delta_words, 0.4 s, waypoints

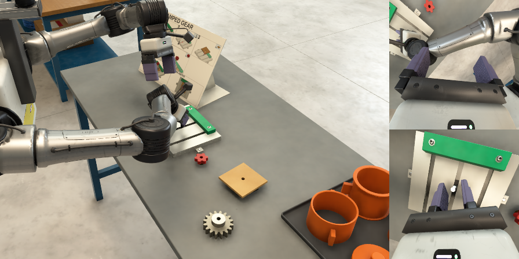R -51 872 1205, 34 81 47, 81 0 -59, 30. L -98 592 1049, 13 93 -34, -43 -26 -87, 94. Base. Camera 936, 0 61 79, 100 0 0

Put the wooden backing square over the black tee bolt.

R right 18 up 43 near 23 cw 1 L right 0 B500500500
